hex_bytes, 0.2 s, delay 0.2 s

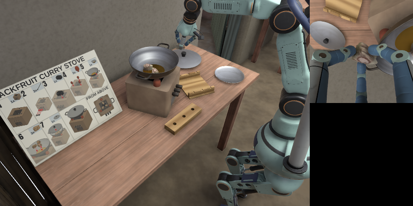R 140 577 1070, -10 95 31, -98 -3 -21, 27, tips 0 -20 146, 19 11 147, -19 11 146. Base. Camera 899, 0 68 74, 100 0 0

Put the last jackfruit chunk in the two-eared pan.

83E9A889D76A813650EA5800800800800800800800800800800800800
